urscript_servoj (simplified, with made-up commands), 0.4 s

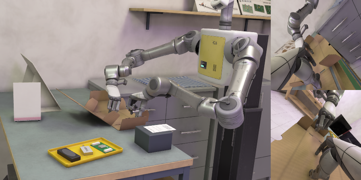R joints 52 48 -63 105 77 -49 -31, 623 -98 18, 18 1 -98, 4 100 2, 34, tips 13 15 133, 17 83 135, 7 47 78, -11 44 70. L joints 37 42 -55 122 45 -53 -3, 555 33 44, 25 -11 -96, -23 96 -17, 15, tips 16 -29 122, 18 -73 124, 7 -47 80, -11 -44 71. Torso joints 741. Base. Camera 1139 1469 522, -37 -90 -22, -93 36 6
right: servoj([0.9133, 0.8430, -1.0947, 1.8333, 1.3495, -0.8527, -0.5423])
right: rq_move(171)
right: set_thumb([0.013, 0.015, 0.133])
right: set_index([0.017, 0.083, 0.135])
right: set_middle([0.007, 0.047, 0.078])
right: set_ring([-0.011, 0.044, 0.070])
left: servoj([0.6504, 0.7329, -0.9513, 2.1300, 0.7893, -0.9263, -0.0550])
left: rq_move(218)
left: set_thumb([0.016, -0.029, 0.122])
left: set_index([0.018, -0.073, 0.124])
left: set_middle([0.007, -0.047, 0.080])
left: set_ring([-0.011, -0.044, 0.071])
set_torso([0.741])
set_base([0.000, 0.000, 0.0000])

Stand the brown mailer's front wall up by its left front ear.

right: servoj([0.9000, 0.8353, -1.0945, 1.8101, 1.3701, -0.8350, -0.5773])
right: rq_move(172)
right: set_thumb([0.013, 0.016, 0.134])
right: set_index([0.017, 0.086, 0.135])
right: set_ring([-0.011, 0.044, 0.069])
left: servoj([0.6617, 0.7401, -0.9504, 2.1308, 0.8352, -0.9298, -0.0574])
